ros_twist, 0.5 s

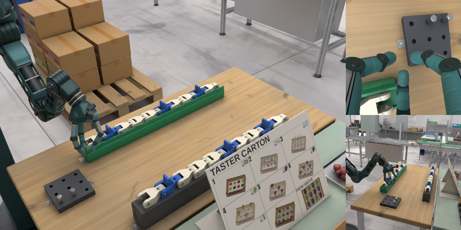R 129 -545 120, -27 -41 -87, -82 57 -2, 26, tips 0 -21 152, 18 11 153, -18 11 153. Base. Camera -152 -1472 921, 46 66 -59, 80 -60 -4

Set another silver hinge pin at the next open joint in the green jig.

twist: {linear: {x: -0.114, y: -0.099, z: -0.031}, angular: {x: 0.41, y: -0.39, z: -0.38}}
gripper: {position: 0.026}
thumb: {thumb_x: 0.000, thumb_y: 0.000, thumb_z: 0.000}
index: {index_x: 0.000, index_y: 0.000, index_z: 0.000}
middle: {middle_x: 0.000, middle_y: 0.000, middle_z: 0.000}
cmd_vel: {linear: {x: 0.000, y: 0.000}, angular: {z: 0.000}}
